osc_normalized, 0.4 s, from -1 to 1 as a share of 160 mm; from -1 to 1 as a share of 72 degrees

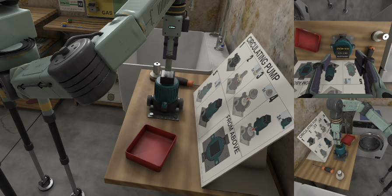R 609 244 196, 0 0 -100, -27 96 0, 68. Base. Camera 790 -364 511, -31 74 -60, 92 40 2

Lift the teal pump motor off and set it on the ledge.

[-0.002, -0.003, -0.113, 0.000, 0.000, 0.000, -0.06, 0.000, 0.000, 0.000]
